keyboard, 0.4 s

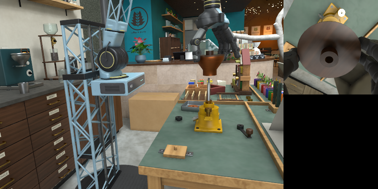R 278 44 857, 1 100 -1, 95 0 30, 103, tips 0 -68 176, 30 55 178, 0 58 178, -30 98 175. Camera 349, -1 21 98, 100 6 0

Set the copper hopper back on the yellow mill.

> a1 f3 w7 x15
